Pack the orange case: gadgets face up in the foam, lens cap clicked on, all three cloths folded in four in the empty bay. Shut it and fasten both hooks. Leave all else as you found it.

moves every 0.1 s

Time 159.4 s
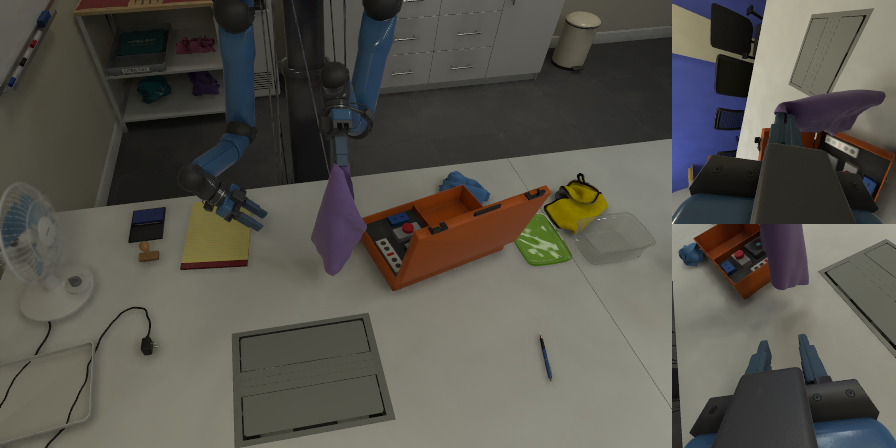C547 R446748483576564489486500401041e422728564 L503687473507559419477580556002e516719562

hold
hold
hold
hold
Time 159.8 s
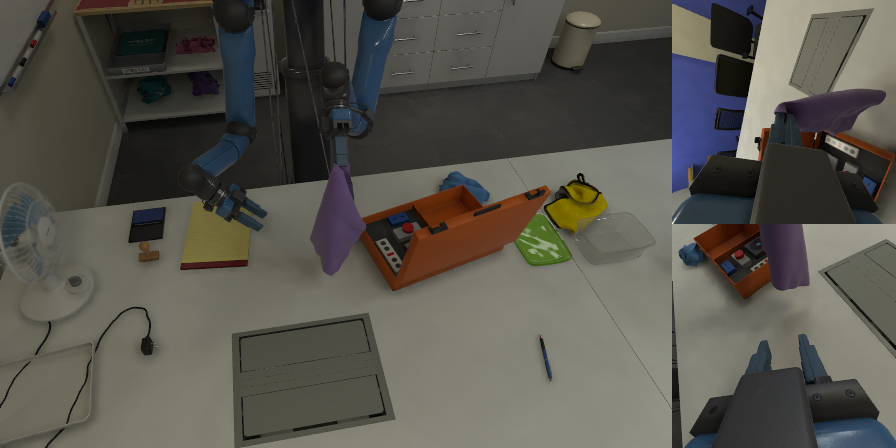C547 R446748483576564489486500401041e422728564 L503687473507559419477580556002e516719562

hold
hold
hold
hold
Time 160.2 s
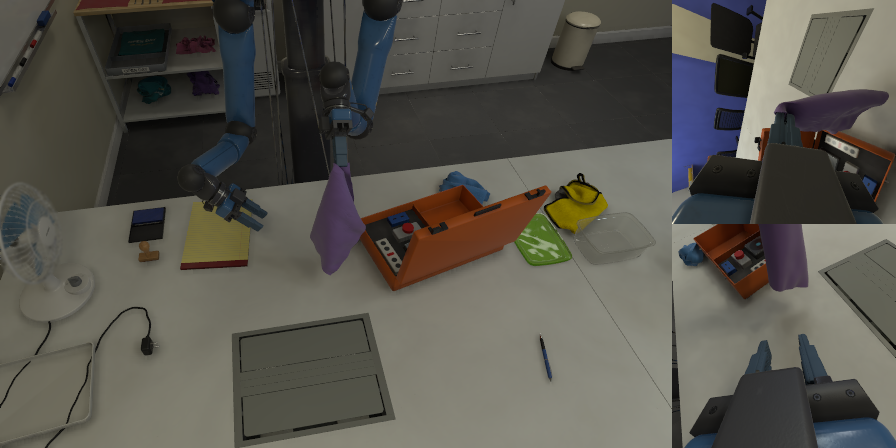C547 R446748483576564489486500401041e422728564 L503687473507559419477580556002e516719562

hold
hold
hold
hold
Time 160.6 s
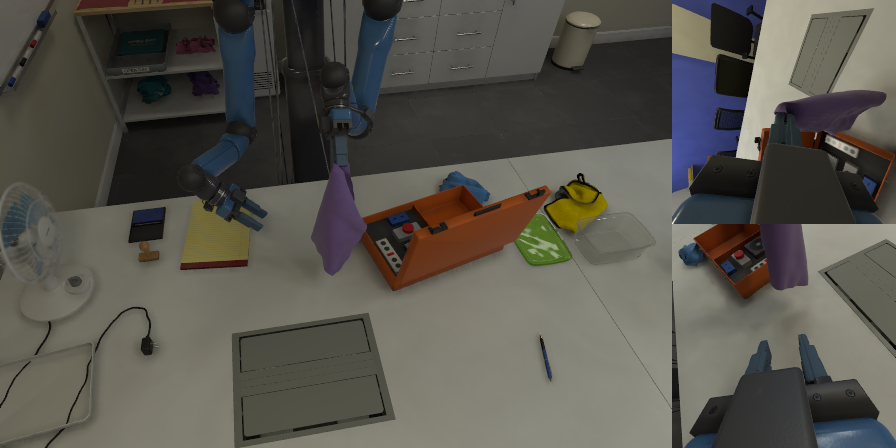C547 R446748483576564489486500401041e422728564 L503687473507559419477580556002e516719562

hold
hold
hold
hold
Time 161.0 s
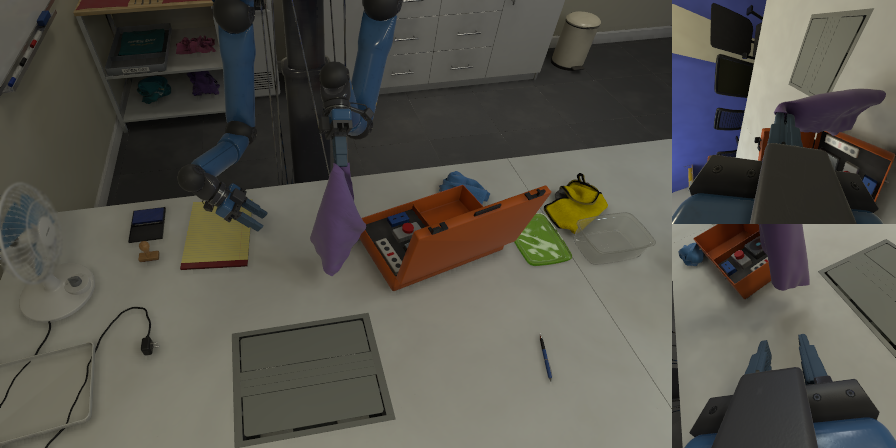C547 R446748483576564489486500401041e422728564 L503687473507559419477580556002e516719562

hold
hold
hold
hold
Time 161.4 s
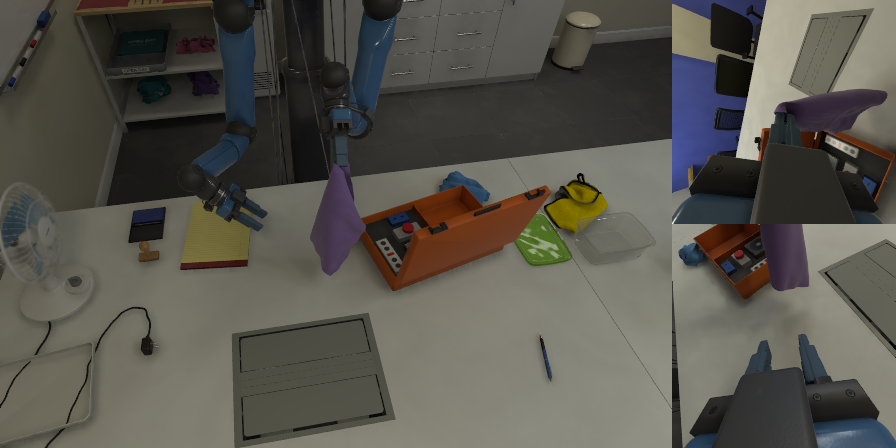C547 R446748483576564489486500401041e422728564 L503687473507559419477580556002e516719562

hold
hold
hold
hold
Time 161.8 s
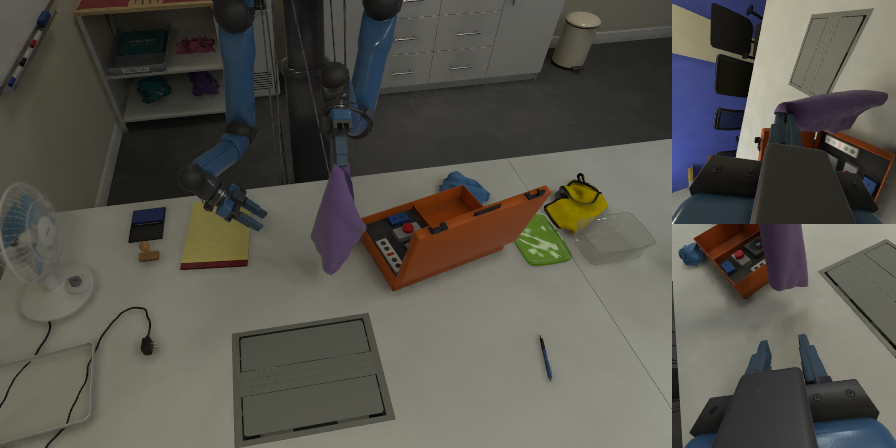C547 R446748483576564489486500401041e422728564 L503687473507559419477580556002e516719562

hold
hold
hold
hold
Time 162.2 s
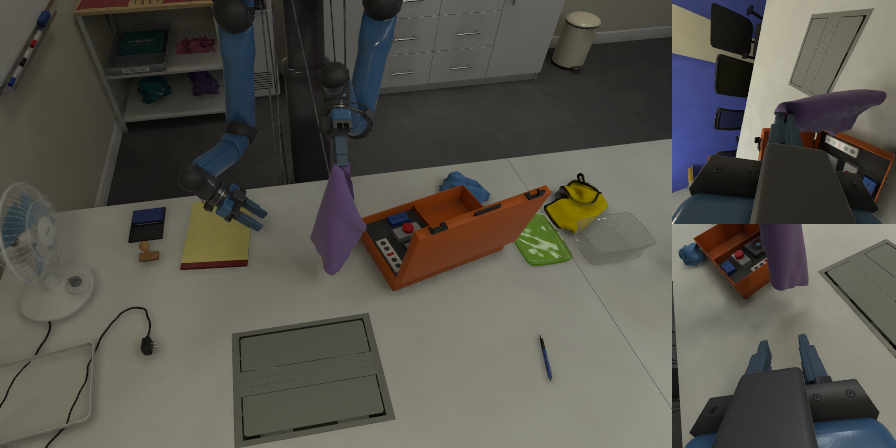C547 R446748483576564489486500401041e422728564 L503687473507559419477580556002e516719562

hold
hold
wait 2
L500500501500499502500
L500500501500497505500
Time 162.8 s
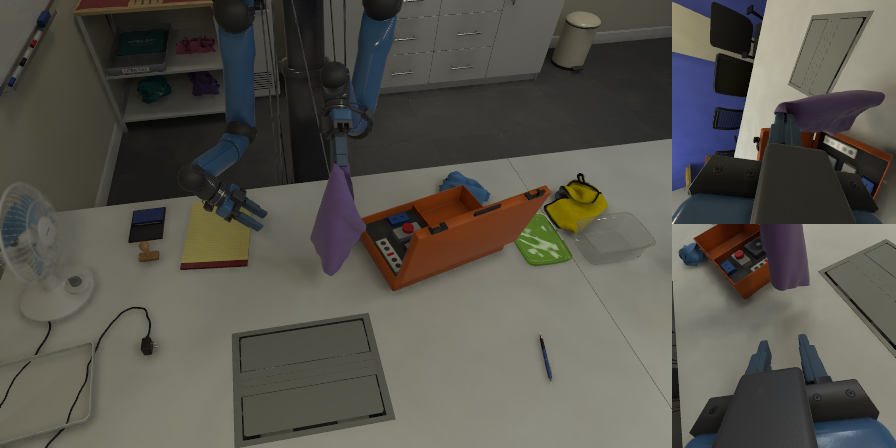C547 R446748483576564489486500401041e422728564 L503687473507559420474579556002e516719562

L499500501500495509500
L499500501500493512500
L499500501501492514500
L499500501501492515500
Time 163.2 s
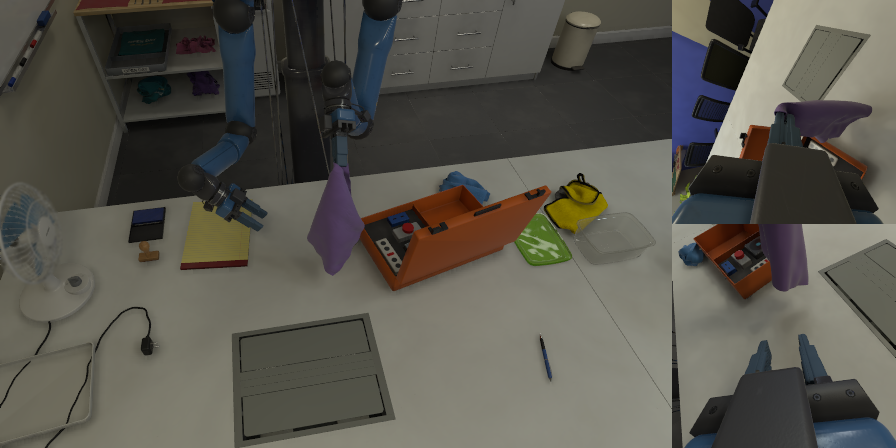C547 R446748483576564489486500401041e422728564 L502688474504561421454572552002e516719562

L500500501501492515500
L500500502501491515500
L499499502500491516500
L499499501500491516500
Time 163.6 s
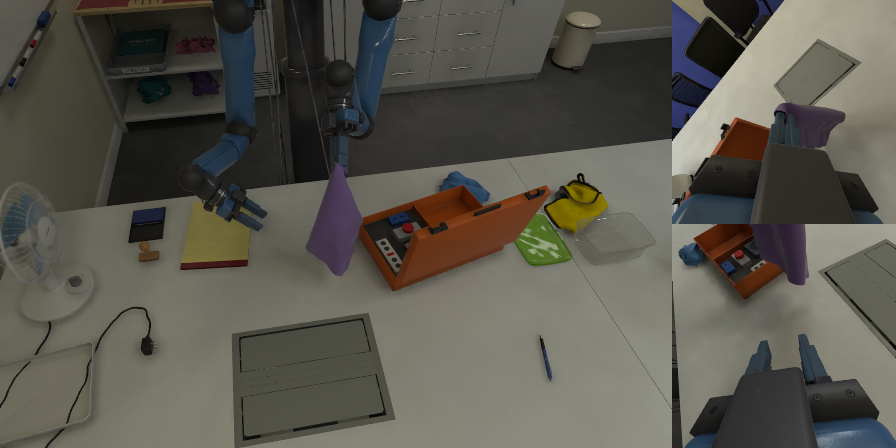C547 R446748483576564489486500401041e422728564 L502688474500562421432557545002e517718561

L499500501501491515500
L499500501501491515500
L499499501500491515500
L500499502500491515500
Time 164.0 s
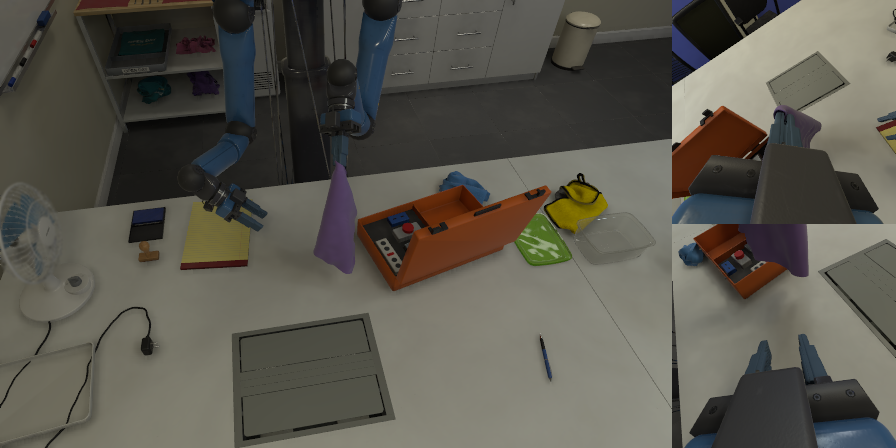C547 R446748483576564489486500401041e422728565 L502688474497562422417542536002e518719561

L499500502501492516500
L499500501501492516500
L500500501501491515500
L499500501500491515500
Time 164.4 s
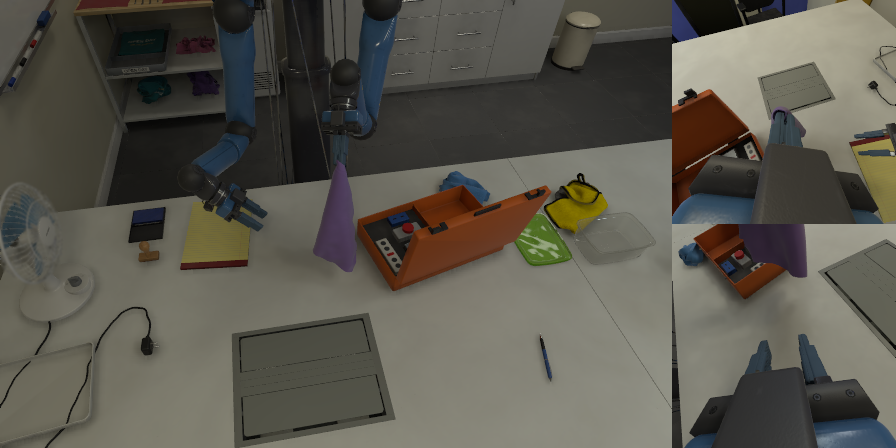C547 R446748483576564489486500401041e422728565 L501688475493562422405520524002e519719562

L499499501500491516500
L499499501500491515500
L499499501501492515500
L499499501501492515500
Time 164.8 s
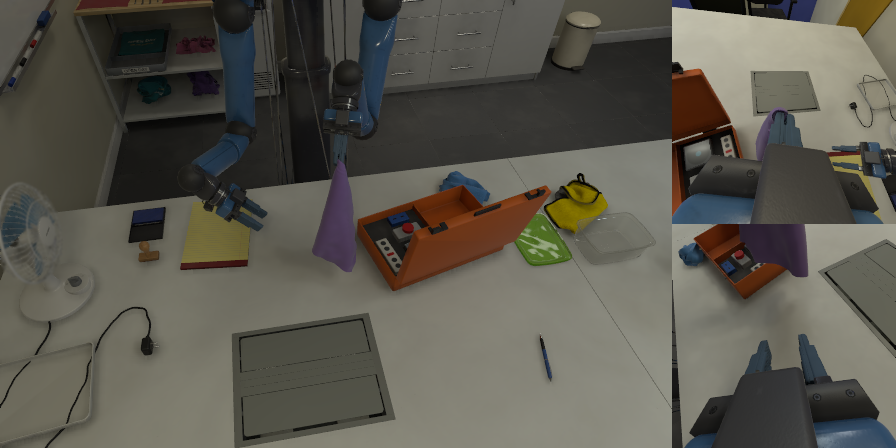C547 R446748483576564489486500401041e422728564 L501688475489560421401496511002e520720563

L500499501501491515500
L500500501501491516500
L499500501501491515500
L499499501502491515500
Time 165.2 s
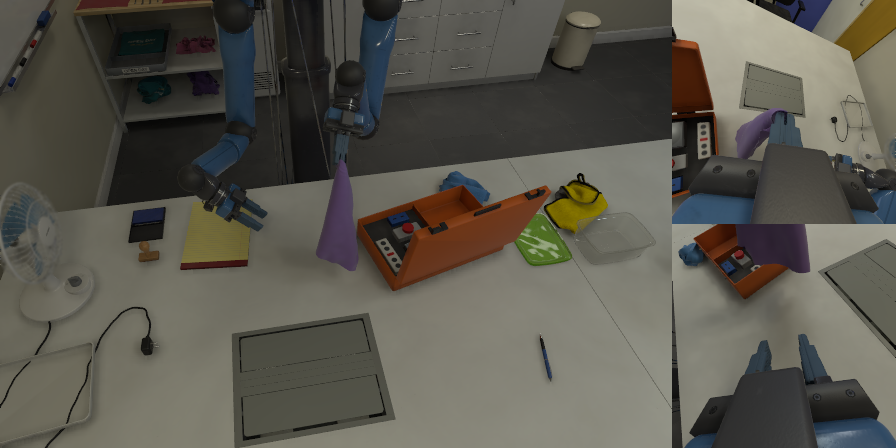C547 R446748483576564489486500401041e422728564 L500687476486558420405470495002e521721564

L499499502503491515500
L499500502504491515500
L499500501504491514500
L499500501504491514500
